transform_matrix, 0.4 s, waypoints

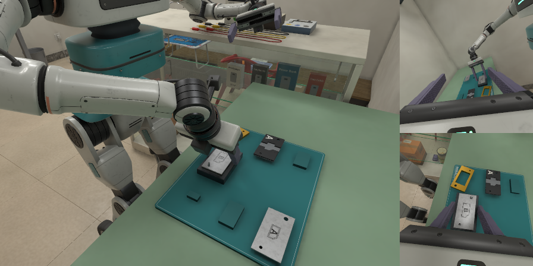R 472 -59 44, -7 54 -84, 99 11 -1, 69. L 373 243 269, 39 -92 -7, -87 -35 -34, 128. Base. Camera 714 -469 457, -49 64 -59, 80 60 -1
right matrix: -0.091 0.993 -0.069 0.472 0.836 0.114 0.537 -0.059 0.541 -0.009 -0.841 0.044; gripper: 0.069
left matrix: -0.291 -0.873 0.392 0.373 -0.196 -0.346 -0.917 0.243 0.936 -0.344 -0.070 0.269; gripper: 0.128
base: 0.000 0.000 0.000

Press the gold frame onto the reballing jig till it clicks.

right matrix: -0.091 0.993 -0.071 0.471 0.836 0.115 0.537 -0.059 0.541 -0.011 -0.841 0.051
